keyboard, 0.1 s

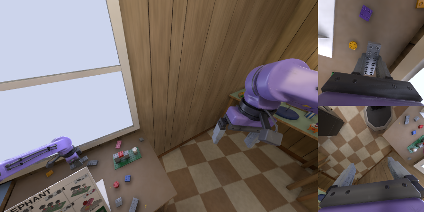R 242 305 207, 0 100 0, -99 0 13, 94. L -520 713 319, -1 100 0, -70 0 72, 31. Base. Camera 794, 0 61 79, 100 0 0

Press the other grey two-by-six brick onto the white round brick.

L> d26 r4 w7 x11
